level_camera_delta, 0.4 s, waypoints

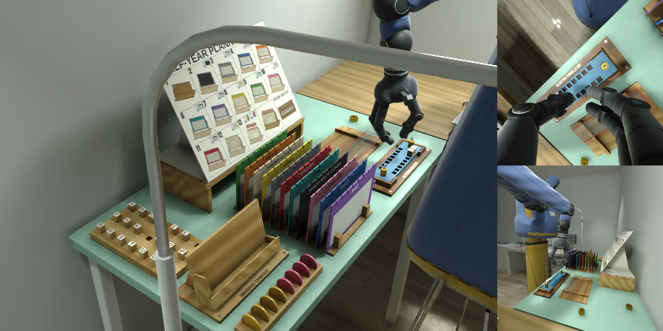R 398 732 1248, 15 99 2, -98 15 -12, 19, tips 0 -22 176, 15 20 178, -15 20 178. Base. Camera 856, 0 56 83, 100 0 0

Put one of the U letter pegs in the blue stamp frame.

R411444442499426502501t500501500i500500500m500500500 B500500500
